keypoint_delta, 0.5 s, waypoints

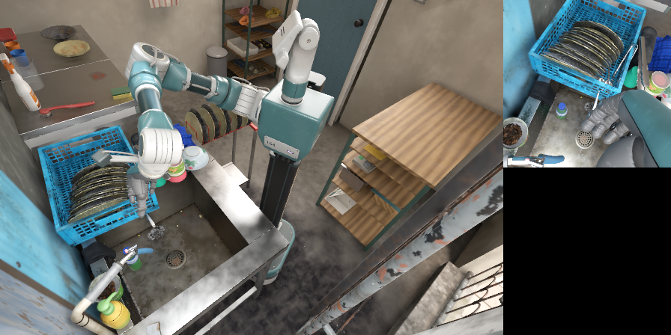R -233 584 364, -10 89 -44, -52 33 79, 52, tips 15 13 125, 21 80 125, 5 81 125, -13 81 122, -28 83 109. Base. Camera 1251, 7 75 66, 100 -9 0

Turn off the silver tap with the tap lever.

R500499501504499497499501504t500500500i500500500m500501500r500500500l500500500 B500500501
